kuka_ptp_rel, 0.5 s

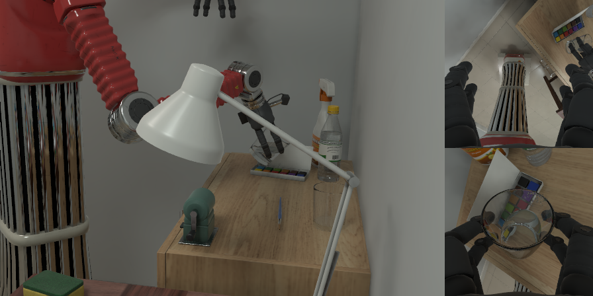R joints 9 28 -2 101 34 -75 124, 543 -352 111, 53 14 -84, -35 -86 -37, 66, tips 18 -42 146, 18 40 147, -18 40 146, -18 -41 146. L joints 104 0 -84 61 -81 102 -28, 544 -53 458, 0 0 -100, 0 -100 0, 126, tips 18 74 147, 18 -74 147, -18 -74 147, -18 74 147. Torso joints 573. Camera -424 -1501 487, 55 79 -25, 82 -57 2

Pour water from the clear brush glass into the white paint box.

R: PTP_REL {A1 -17.99, A2 2.94, A3 10.50, A4 12.33, A5 -7.30, A6 8.48, A7 0.28}
R: GRIP(51.6)
L: PTP_REL {A1 -0.02, A2 -0.03, A3 -0.01, A4 -0.08, A5 -0.01, A6 -0.01, A7 -0.06}
